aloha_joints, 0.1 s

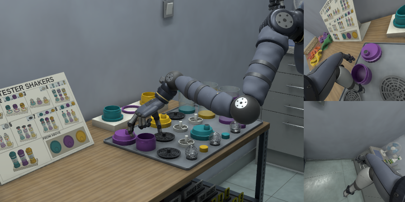R joints 100 19 -71 88 -116 98 -116, 589 -31 449, 0 0 -100, 100 0 0, 96, tips 15 -12 123, 21 106 124, 4 106 125, -13 107 122, -28 104 102. L joints -38 29 51 110 14 -80 61, 187 666 70, 0 0 -100, 0 -100 0, 92, tips 15 7 124, 23 -100 125, 6 -100 125, -10 -40 66, -21 -39 59. Torso joints 780. Base. Camera -1439 1007 738, 93 -21 -31, -22 -98 0
[-0.655, 0.508, 0.893, 1.913, 0.248, -1.404, 1.071, 0.96, 0.015, 0.007, 0.124, 0.023, -0.100, 0.125, 0.006, -0.100, 0.125, -0.010, -0.040, 0.066, -0.021, -0.039, 0.059, 1.751, 0.329, -1.243, 1.543, -2.018, 1.710, -2.033, 1.00, 0.015, -0.012, 0.123, 0.021, 0.106, 0.124, 0.004, 0.106, 0.125, -0.013, 0.107, 0.122, -0.028, 0.104, 0.102, 0.780, 0.000, 0.000, 0.000]

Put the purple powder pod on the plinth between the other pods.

[-0.638, 0.485, 0.855, 1.871, 0.211, -1.351, 1.079, 0.96, 0.015, 0.007, 0.124, 0.023, -0.100, 0.125, 0.006, -0.100, 0.125, -0.010, -0.040, 0.065, -0.021, -0.039, 0.059, 1.751, 0.330, -1.243, 1.544, -2.018, 1.710, -2.033, 1.00, 0.015, -0.012, 0.123, 0.021, 0.106, 0.124, 0.004, 0.106, 0.125, -0.013, 0.107, 0.122, -0.028, 0.104, 0.102, 0.780, 0.000, 0.000, 0.000]
